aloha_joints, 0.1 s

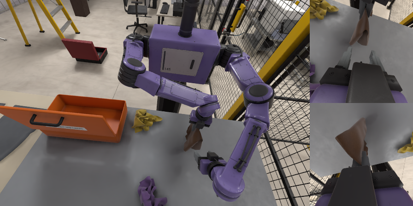R joints 102 -5 73 91 -53 -86 122, 373 127 997, 0 0 -100, -10 -99 0, 7. L joints 96 15 58 48 10 -136 -94, 515 154 1014, -67 -9 -74, -14 99 0, 56. Torso joints 836. Base. Camera 764 -62 1657, -62 -5 -78, -14 99 4
[1.667, 0.260, 1.007, 0.842, 0.181, -2.368, -1.640, 0.60, 1.782, -0.082, 1.270, 1.581, -0.921, -1.493, 2.132, 0.08, 0.836, 0.000, 0.000, 0.000]

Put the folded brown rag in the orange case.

[1.674, 0.276, 1.004, 0.844, 0.185, -2.367, -1.633, 0.62, 1.803, -0.078, 1.291, 1.582, -0.888, -1.521, 2.137, 0.04, 0.835, 0.000, 0.000, 0.000]
